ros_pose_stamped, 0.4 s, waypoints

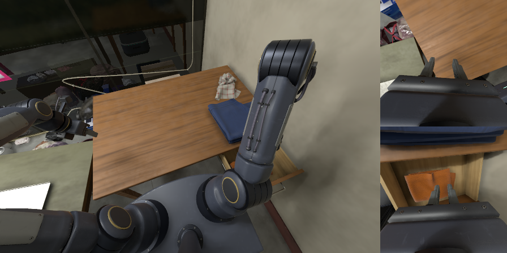R 201 -445 810, 10 -32 -94, 3 -94 33, 20. L 453 308 981, 23 -11 -97, -45 -90 0, 45. Base. Head -17 57. Camera 39 -20 1504, 51 -16 -84, -30 -96 0
right_pose: {position: {x: 0.2010, y: -0.4445, z: 0.8101}, orientation: {x: 0.985, y: 0.025, z: 0.049, w: 0.165}}
right_gripper: {position: 0.0196}
left_pose: {position: {x: 0.4530, y: 0.3080, z: 0.9811}, orientation: {x: 0.965, y: -0.227, z: 0.126, w: 0.029}}
left_gripper: {position: 0.0449}
base: {forward: 0.0000, left: 0.0000, turn_left: 0.000}
head: {pan: -0.300, tilt: 1.001}

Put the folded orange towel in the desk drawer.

right_pose: {position: {x: 0.2100, y: -0.4691, z: 0.7702}, orientation: {x: 0.985, y: 0.018, z: 0.078, w: 0.150}}
right_gripper: {position: 0.0126}
left_pose: {position: {x: 0.4524, y: 0.3077, z: 0.9815}, orientation: {x: 0.965, y: -0.227, z: 0.126, w: 0.029}}
base: {forward: -0.0001, left: 0.0000, turn_left: 0.000}
